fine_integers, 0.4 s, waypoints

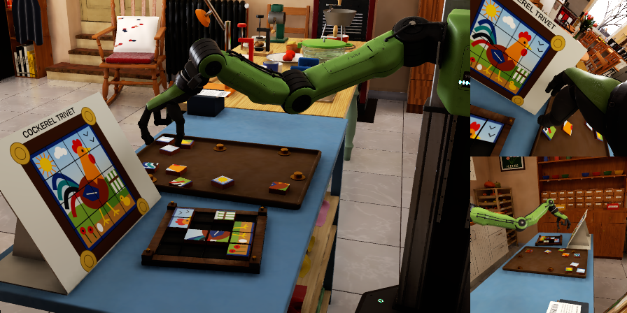R 543 -639 171, 1 0 -100, 18 -98 0, 55, tips 15 12 124, 24 82 125, 6 82 125, -10 40 66. Base. Camera 1552 18 605, -84 -39 -37, -43 90 1
54261,-63873,17093,-31272,-2817,-203,5536,1503,1167,12425,2375,8202,12520,612,8204,12503,-983,4028,6595,0,0,0

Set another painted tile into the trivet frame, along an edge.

54240,-63857,17125,-31266,-2829,-228,5513,1488,1180,12426,2376,8183,12519,613,8194,12504,-982,3982,6583,-1035,88,-1796
